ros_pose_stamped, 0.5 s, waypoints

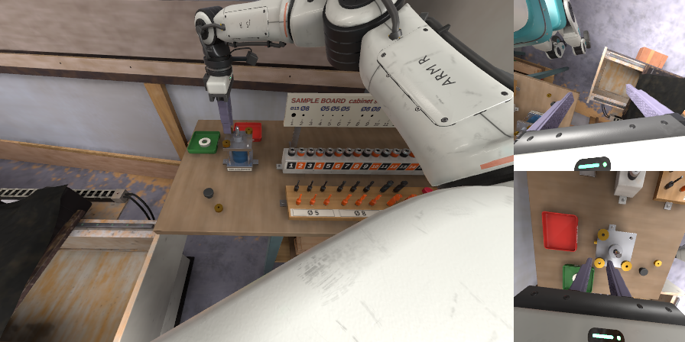R 615 -165 146, 0 0 -100, -88 48 0, 35. L 318 305 345, 0 0 -100, 0 100 0, 128. Base. Head -26 50. Camera 139 -34 488, 57 -29 -77, -45 -90 0
right_pose: {position: {x: 0.6155, y: -0.1646, z: 0.1459}, orientation: {x: -0.510, y: 0.860, z: -0.001, w: 0.001}}
right_gripper: {position: 0.0353}
left_pose: {position: {x: 0.3181, y: 0.3051, z: 0.3446}, orientation: {x: -0.001, y: 1.000, z: 0.000, w: 0.000}}
left_gripper: {position: 0.1280}
base: {forward: 0.0000, left: 0.0000, turn_left: 0.000}
head: {pan: -0.462, tilt: 0.874}

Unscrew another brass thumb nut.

right_pose: {position: {x: 0.6152, y: -0.1647, z: 0.1329}, orientation: {x: -0.512, y: 0.859, z: -0.002, w: 0.001}}
right_gripper: {position: 0.0003}
left_pose: {position: {x: 0.3180, y: 0.3051, z: 0.3446}, orientation: {x: -0.001, y: 1.000, z: -0.001, w: 0.000}}
base: {forward: -0.0003, left: 0.0000, turn_left: 0.000}
